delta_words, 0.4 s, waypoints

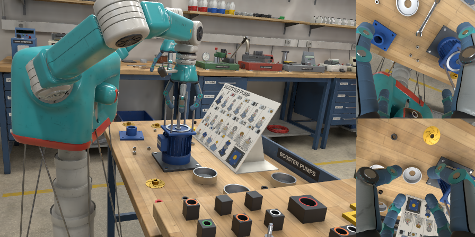R 27 222 929, -1 100 0, 4 0 100, 50, tips 0 -33 123, 30 0 123, 0 30 123, -30 0 123. L -25 170 1334, 0 100 0, 100 0 5, 126, tips 0 73 123, 73 0 123, 0 -73 123, -73 0 123. Base. Camera 498, 2 27 96, 100 -7 0

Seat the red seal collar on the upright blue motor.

R left 16 down 69 near 32 tipaway 0 close 21t500513497i483500495m500483495r517500495 L left 15 down 13 near 17 ccw 16 B500500500
